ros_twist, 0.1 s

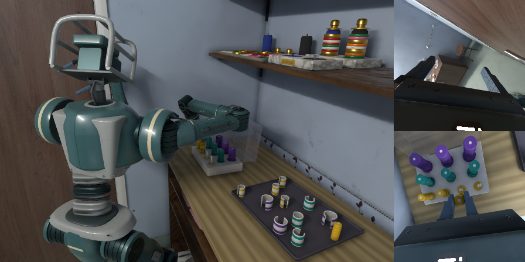R 480 -226 167, 26 -34 -91, -80 -60 0, 23. L 243 329 451, -49 75 -44, 45 -22 -87, 110. Base. Camera -659 -573 667, 88 30 -36, 32 -95 1

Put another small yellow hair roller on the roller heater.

right_twist: {linear: {x: 0.015, y: -0.025, z: -0.011}, angular: {x: 0.00, y: 0.00, z: 0.00}}
right_gripper: {position: 0.019}
left_twist: {linear: {x: 0.000, y: 0.000, z: 0.000}, angular: {x: 0.00, y: 0.00, z: 0.00}}
left_gripper: {position: 0.110}
cmd_vel: {linear: {x: 0.000, y: 0.000}, angular: {z: 0.00}}
